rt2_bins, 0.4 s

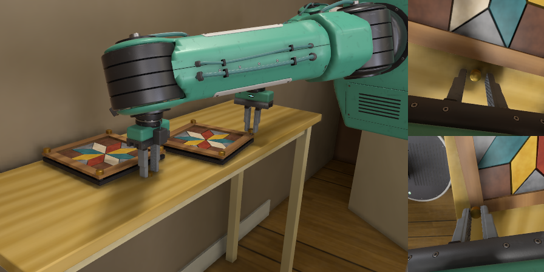R 453 -20 913, 0 0 -100, 98 20 0, 17. L 499 367 877, 0 0 -100, 15 -99 0, 32. Base. Camera -171 976 1280, 60 -73 -33, -76 -64 4

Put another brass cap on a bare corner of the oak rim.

0 128 128 124 128 128 128 255 128 128 126 128 128 128 181 128 128 128
